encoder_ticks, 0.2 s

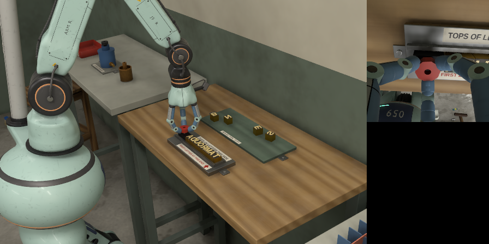R joints 19 14 129 5 30 94, 328 -116 56, -1 0 -100, -46 -89 0, 23, tips 0 -19 145, 16 9 145, -17 10 145. Torso joints 269. Base. Camera -289 -1203 756, 43 76 -48, 85 -53 -8
2260,2203,3516,2109,2391,3120,23,0,-19,145,16,9,145,-17,10,145,269,0,0,2048

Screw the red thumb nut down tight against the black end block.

2257,2201,3517,2102,2392,3442,21,0,10,126,-23,-9,113,19,-12,114,269,0,0,2048
